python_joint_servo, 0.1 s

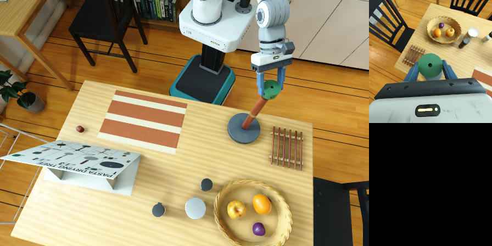R joints -47 14 108 -1 20 1, 475 438 1128, 43 44 -79, 72 -69 0, 57. Torso joints 518. Base. Camera 924 382 1719, -32 -20 -93, -50 87 -2
arm.servo_j([-0.814, 0.240, 1.888, -0.014, 0.351, 0.017])
arm.gripper.move(0.057)
torso.move(0.518)
base.move(0.000, 0.000, 0.000)

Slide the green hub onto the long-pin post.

arm.servo_j([-0.814, 0.247, 1.897, -0.015, 0.335, 0.017])
arm.gripper.move(0.047)
